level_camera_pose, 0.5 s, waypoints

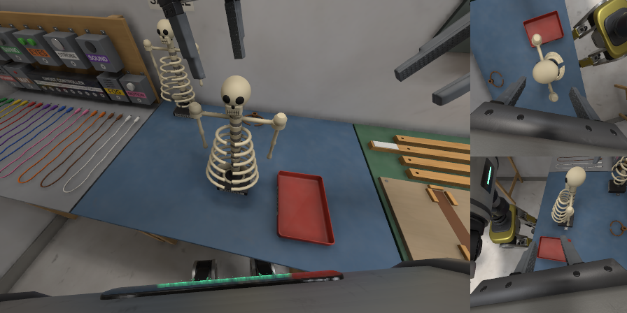R 230 94 187, -64 76 -10, -15 0 99, 46. L -25 107 280, 20 96 -17, -65 0 -76, 86. Base. Head -4 53. Camera 472, 0 80 60, 100 0 0
R558523297436576490485500599046 L494527320520596483435500424086 B500500500 E500500

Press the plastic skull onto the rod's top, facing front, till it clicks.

R557523297 L470526325520597483435500424086
